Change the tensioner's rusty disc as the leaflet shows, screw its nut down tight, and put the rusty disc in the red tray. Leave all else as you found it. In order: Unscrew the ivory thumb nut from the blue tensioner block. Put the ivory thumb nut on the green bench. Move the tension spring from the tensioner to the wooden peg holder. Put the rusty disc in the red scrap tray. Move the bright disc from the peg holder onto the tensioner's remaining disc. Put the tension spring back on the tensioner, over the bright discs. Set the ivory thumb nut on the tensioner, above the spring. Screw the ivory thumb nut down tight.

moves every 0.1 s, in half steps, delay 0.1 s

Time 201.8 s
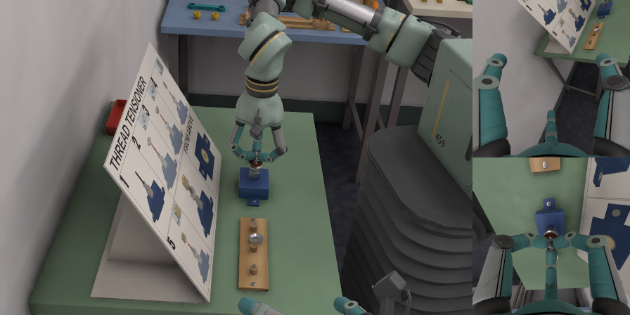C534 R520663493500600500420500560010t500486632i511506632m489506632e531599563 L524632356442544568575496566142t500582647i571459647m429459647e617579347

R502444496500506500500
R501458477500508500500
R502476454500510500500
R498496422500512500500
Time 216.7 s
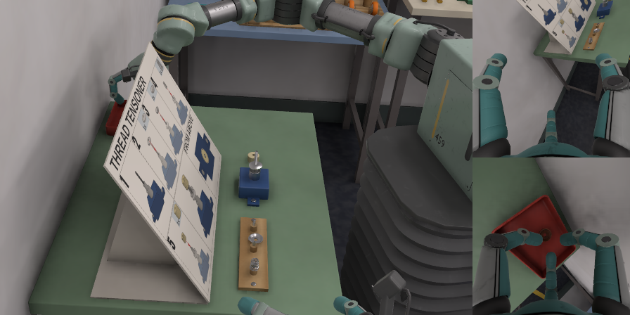C534 R449673553453588502459476588031t500476633i520512633m480511633e539615584 L524632357442544568575496566142t500582647i571459647m429459647e617579347

R616474493500500490500
R635476486499498488500
R645478479498498487500
R645480472499500486500
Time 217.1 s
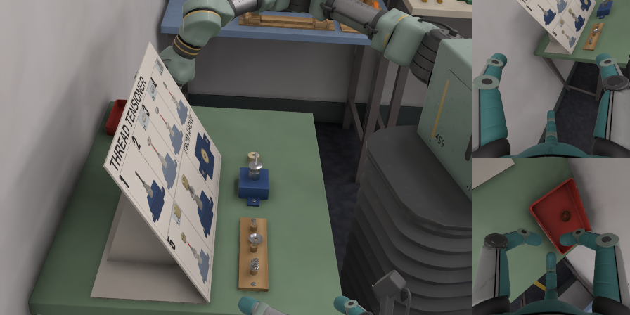C534 R467669552457590502458478588031t500476633i520512633m480511633e547611593 L524632357442544568575496566142t500582647i571459647m429459647e617579347

R645480465499500486500
R639480454499500486500
R637480443499498486500
R630480431498498484500
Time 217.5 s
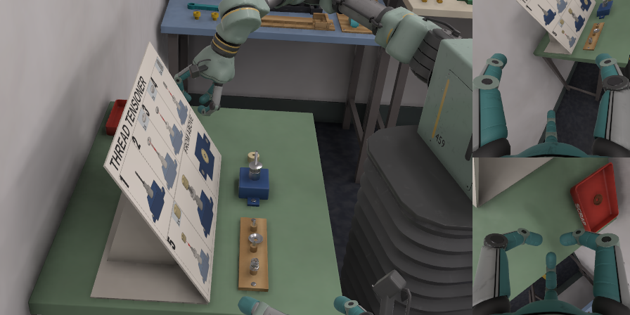C534 R490666546464593501456482588031t500476633i520512633m480512633e555609600 L524632357442544568575496566142t500582647i571459647m429459647e617579347

R623478421500498483500e485468479
R613478407500500483500e465462459
R602478395500500483500
R588480382499498486500
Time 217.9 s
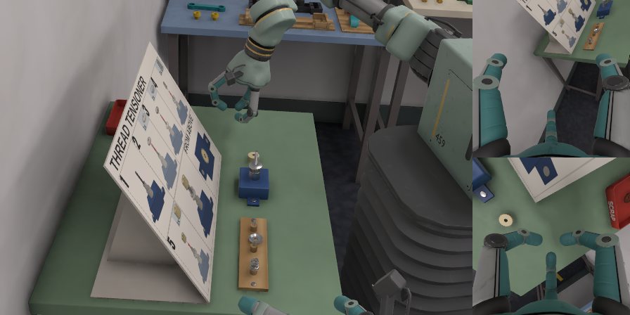C534 R510663533472596501454486588031t500476633i520512633m480512633e554604598 L524632357442544568575496566142t500582647i571459647m429459647e617579347

R572482374499498486500
R556486366499498486500
R543488361498500484500
R529492356498500484500
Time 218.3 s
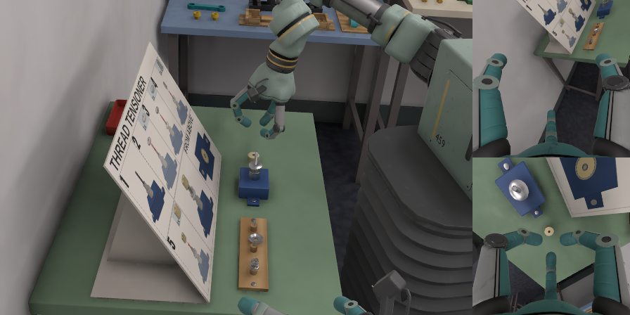C534 R522660512480598501452489587031t500476633i520512633m480512633e543598584 L524632357442544568575496566142t500582647i571459647m429459647e617579347

R516494355498498484500
R505500353498498487500
R496504355498498487500
R489510355498498487500
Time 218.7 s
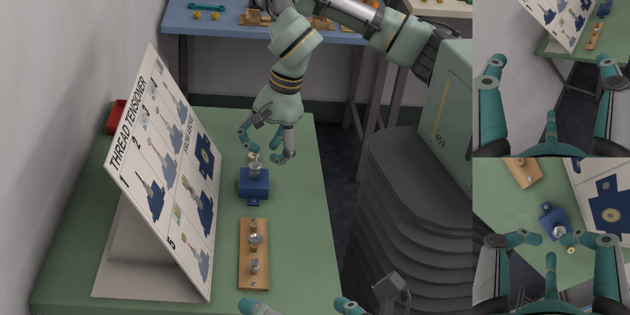C534 R525660488488599501451493587031t500476633i520512633m480512633e531596561 L524632356442544568575496566142t500582647i571459647m429459647e617579347

R482516358498498487500
R477524369497498490500
R476532384499500491500
R478540408498500494500
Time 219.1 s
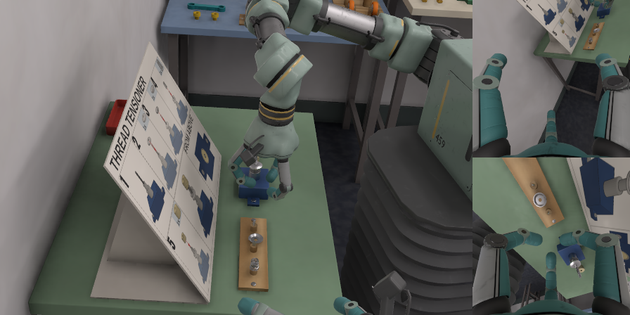C534 R522663465496600501450497587031t500476633i520512633m480512633e526599537 L524632356442544568575496566142t500582647i571459647m429459647e617579347

R483546431498500494500
R488546457
R495542476
R499530491499500498500
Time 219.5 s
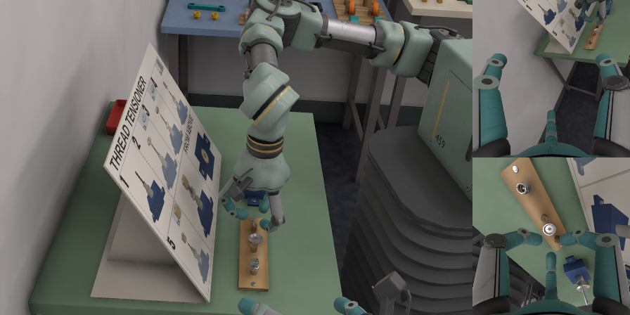C534 R519671453499600500450499587031t500476633i520512633m480512633e525604524 L524632356442544568575496566142t500582647i571459647m429459647e617579347

hold
hold
hold
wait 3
R501498504
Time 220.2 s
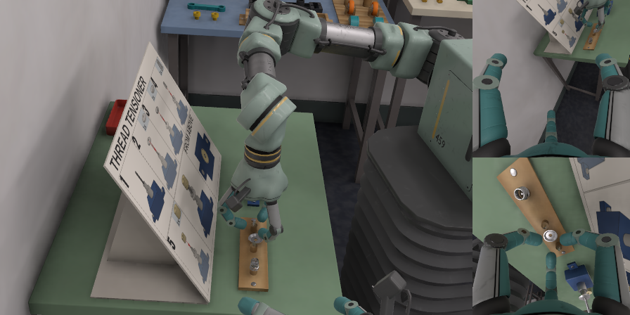C534 R519674452500600500450500587031t500476633i520512633m480512633e524607522 L524632356442544568575496566142t500582647i571459647m429459647e617579347

hold
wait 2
R505510504500504500500
R507522507500508500500
R507534507
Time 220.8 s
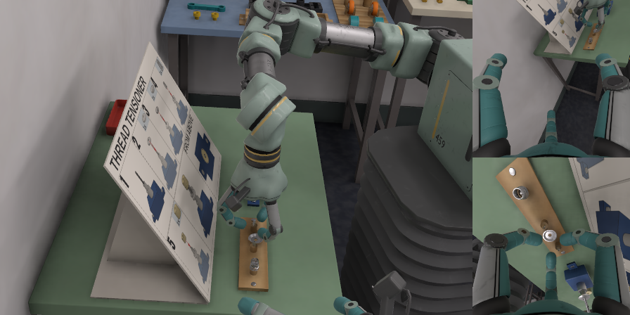C534 R519674452500600500450500587031t500476633i520512633m480512633e524607522 L524632356442544568575496566142t500582647i571459647m429459647e617579347

R506534505
R502530503498502501500
R504524502t500505500i496498500m504498500
R501514502
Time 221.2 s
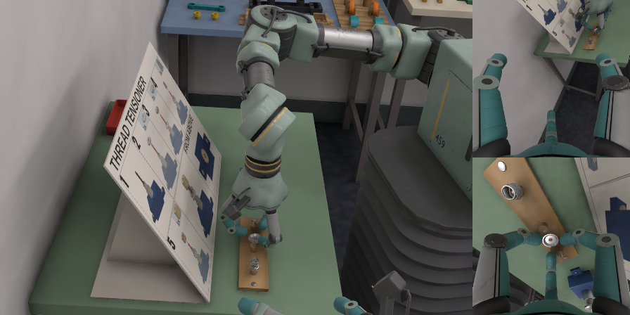C534 R520680453500600500453500588031t500476633i520512633m480512633e524611523 L524632356442544568575496566142t500582647i571459647m429459647e617579347

R502506503t500505500i496498500m504498500
Rt500504500i496498500m504498500
R502500503t500500499i498499499m502499499
Rt500501498i495497497m504497497
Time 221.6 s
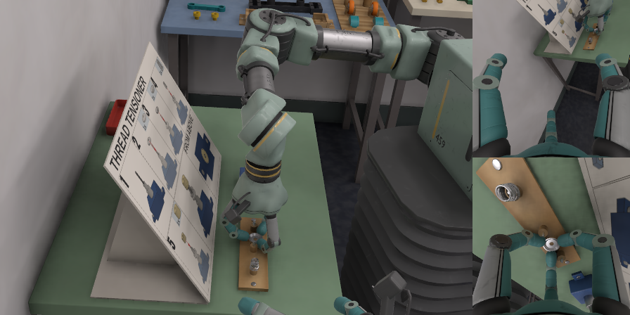C534 R520682453500600499453500588022t500481633i517510633m484510633e524613523 L524632356442544568575496566142t500582647i571459647m429459647e617579347

hold
Ri496498498m503498498
Rt500502499i497498498
R501494502
R501484502
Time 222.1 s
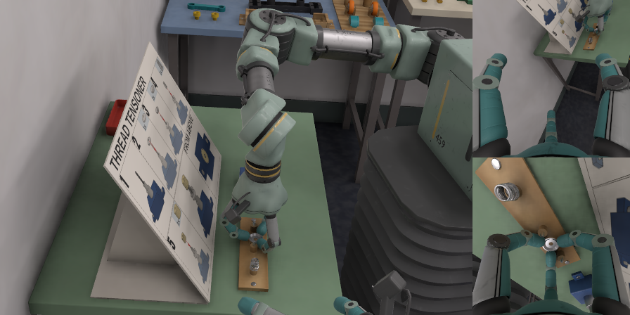C534 R520682453500600499453500588021t500481632i516509632m484509632e524613523 L524632356442544568575496566142t500582647i571459647m429459647e617579347

R501468502500496500500
R504448502500488500500
R504436505500478500500
R503430510500470500500
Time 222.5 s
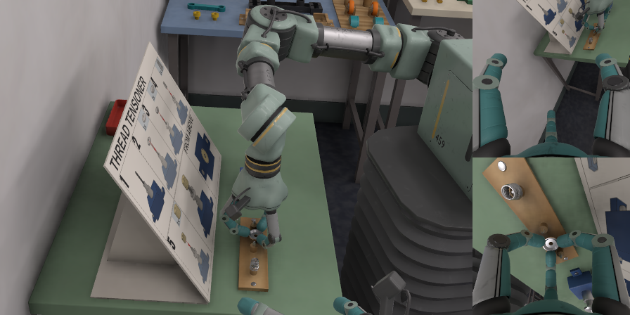C534 R519678453500600500452500588021t500481632i516509632m484508632e524610523 L524632356442544568575496566142t500582647i571459647m429459647e617579347

R502432526500464500500
R501438546500458500500
R504446566500454500500
R503454579500450500500
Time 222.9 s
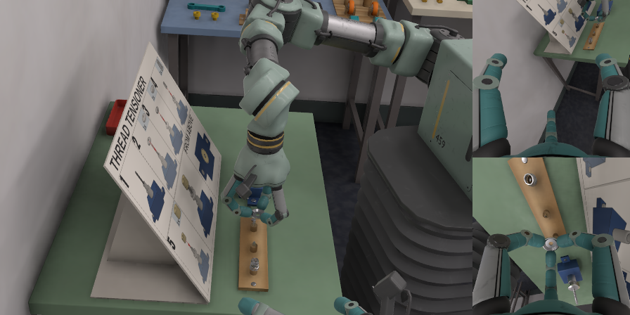C534 R520668456500600500436500577021t500481632i516509632m484508632e525602526 L524632356442544568575496566142t500582647i571459647m429459647e617579347

R504460584500450500500
R502466585500448500500
R502468585500448500500
R503470586502448499500
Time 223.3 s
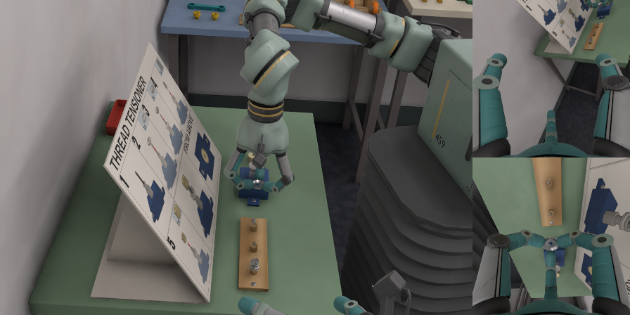C534 R520661469499600499417500556021t500481632i516509632m484508632e527596539 L524632357442544568575496566142t500582647i571459647m429459647e617579347

R504472588502450499500
R503476589502452499500i498498499
R504484584500456500500
R502494575500462500500
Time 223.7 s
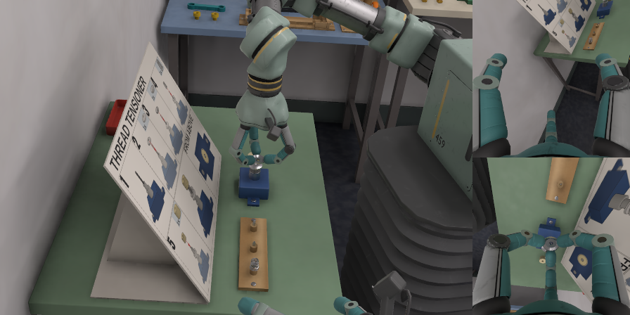C534 R520657482500600500405500530021t500481632i516509632m484508632e530592552 L524632356442544568575496566142t500582647i571459647m429459647e617579347

R502506558500470500500
R501516536500480500500
R501516519500488500500
R502512506
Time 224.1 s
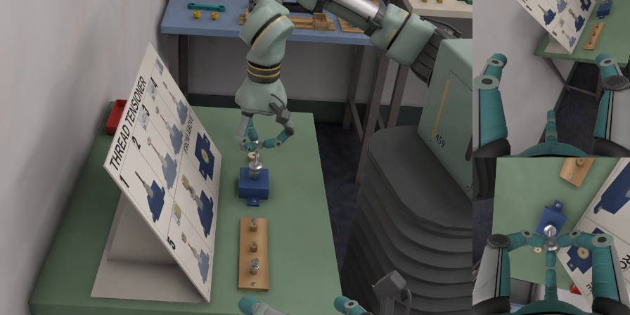C534 R520657493500600499401500511021t500481632i516509632m484508632e533592562 L524632357442544568575496566142t500582647i571459647m429459647e617579347

hold
hold
hold
R502502503
R501506504
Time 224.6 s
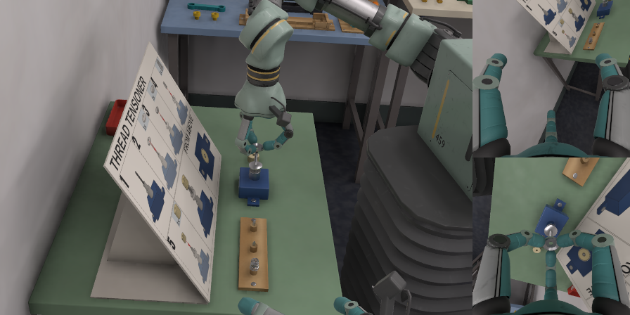C534 R520659493500600499400500509021t500481632i516509632m484508632e533593563 L524632356442544568575496566142t500582647i571459647m429459647e617579347

R501510504
R501512502
R501516502
R501522502
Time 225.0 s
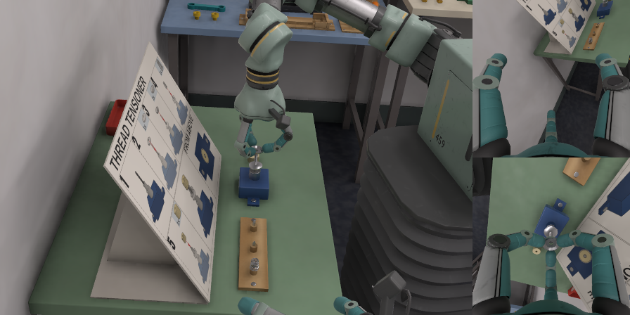C534 R520661493500600499400500509021t500481632i516509632m484508632e533594563 L524632356442544568575496566142t500582647i571459647m429459647e617579347

R502528503
R502532503
R502528503
R501522502i498498499m502499499
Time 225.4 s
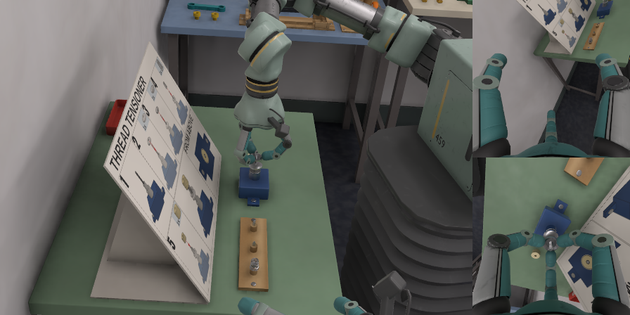C534 R520666494500600500400500509021t500481632i516509632m484508632e532597563 L524632356442544568575496566142t500582647i571459647m429459647e617579347

R501514502t500501500i499499500m501500500
Rt500499500i501500500m499500500
R501502502501498502500t500497500i502501500m498501500
Rt500496500i503502500m497502500
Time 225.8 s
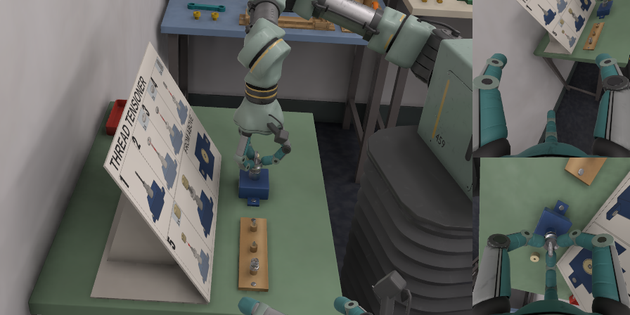C534 R519668493500600499400500509022t500480632i517509632m484509632e531599563 L524632356442544568575496566142t500582647i571459647m429459647e617579347

hold
R504498502500500500500m498501500
Ri501501500m498501500
hold
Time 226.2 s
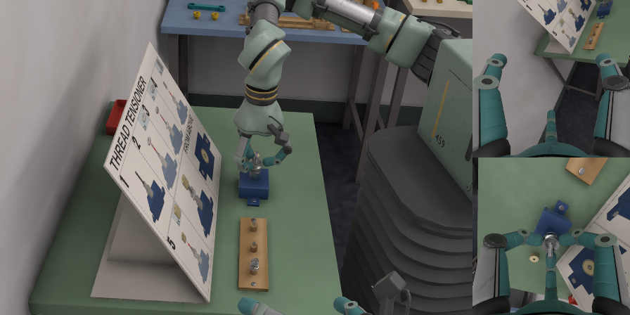C534 R519668493500600500400500508028t500477632i519511632m481510632e531599562 L524632356442544568575496566142t500582647i571459647m429459647e617579347

R501488502t500500501m499501501
R501474502
R500454503500498500500
R502438503500494500500
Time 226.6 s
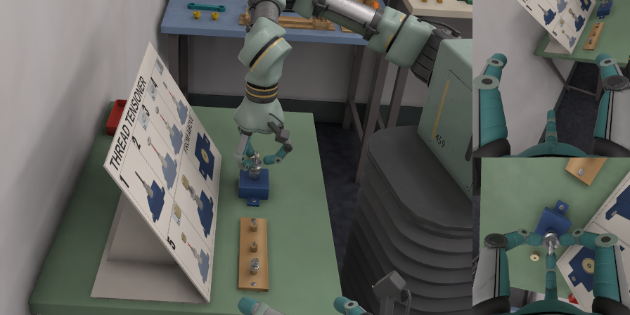C534 R520666493500600500400500508030t500477633i520511632m480511633e531598562 L524632356442544568575496566142t500582647i571459647m429459647e617579347

R502436496500492500500
R502444486500488500500
R500464463500484500500t500501499i499500500m502499499
R499484434500478500500t500504498i496498498m505498497
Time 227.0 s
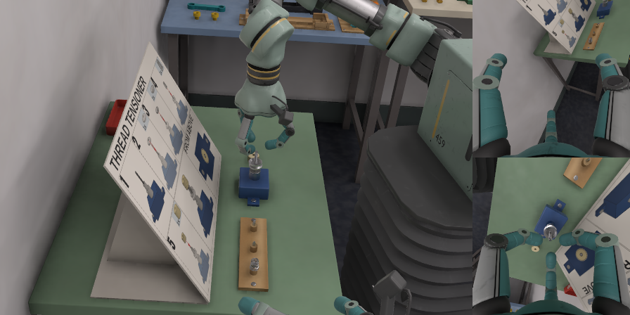C534 R520657492500600500400500504030t500477633i520511632m480511633e533592562 L524632357442544568575496566142t500582647i571459647m429459647e617579347

R497502404500472500500t500501500i499500500m501499499
R497514379500464500500t500502500i497499499m503498499
R497522366500460500500t500501501i500500501m500500501
R498526361497456500500t500501500i499499500m501499500
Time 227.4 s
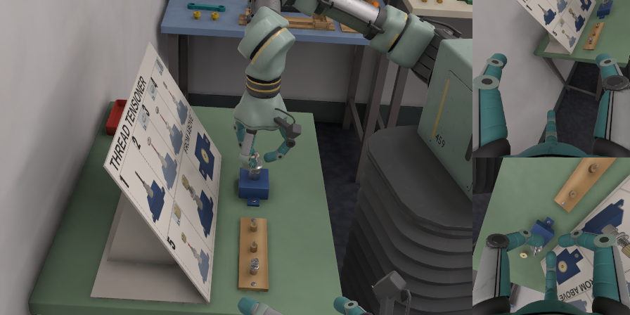C534 R519657477500600501401500487024t500479632i517510631m483510631e530591548 L524632356442544568575496566142t500582647i571459647m429459647e617579347

R498528361497456500500t500499500i501500501m499501501
R499530362497456500500t500500501i500500501m500500501
R499532368498458501500t500500501
R499534375498460501500t500501500
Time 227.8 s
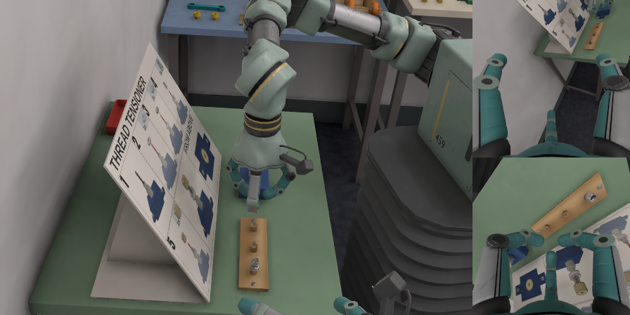C534 R518662453501600500407501463024t500479633i517510632m483510632e528594526 L524632356442544568575496566142t500582647i571459647m429459647e617579347

R499536392498466501500
R500536414498474501500
R500534441498482501500
R500530466498488501500
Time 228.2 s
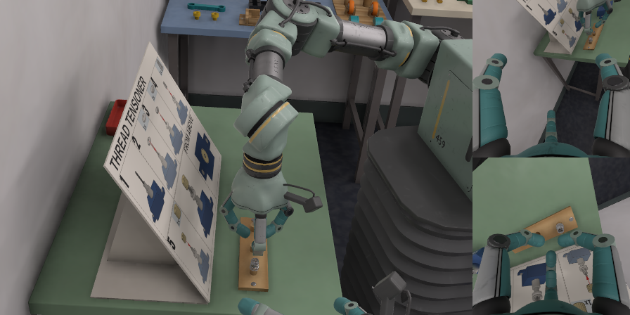C534 R518668435501600500416501446024t500480632i517510633m483510632e530599506 L524632356442544568575496566142t500582647i571459647m429459647e617579347

R501524484498492501500
hold
hold
hold
